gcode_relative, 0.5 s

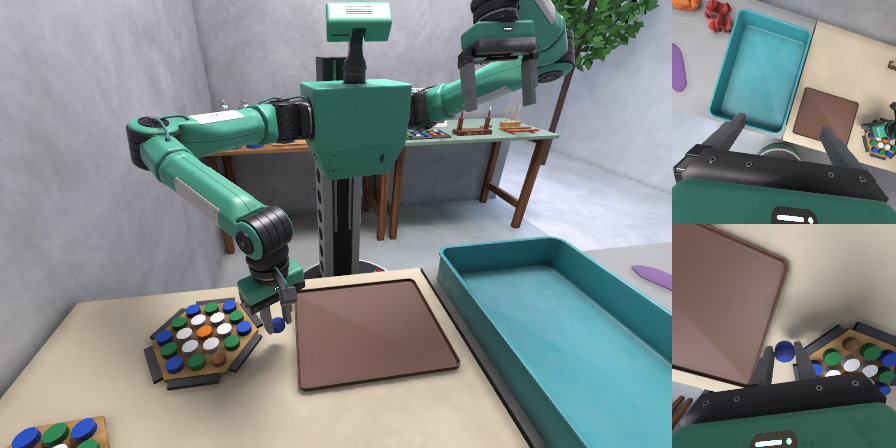R 632 -373 845, -1 1 -100, 36 -93 -1, 30. L 620 58 1230, 39 1 -92, -4 -100 -3, 110. Base. Camera 1081 -391 1313, -83 26 -50, 30 95 -1

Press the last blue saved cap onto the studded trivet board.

T1 G91 G1 X11.6 Y-95.0 Z-6.7 A0.0 B0.0 C0.0 S0.2
T2 G91 G1 X0.1 Y-0.3 Z0.0
